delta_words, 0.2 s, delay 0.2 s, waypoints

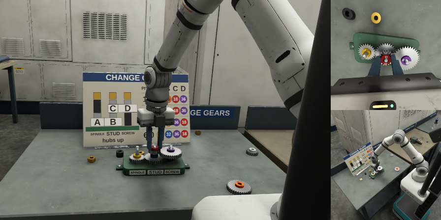R -14 363 835, 0 100 0, 94 0 35, 25. Base. Camera 1306, 2 28 96, 100 -6 0

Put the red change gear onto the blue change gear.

R down 3 close 10 B500500500
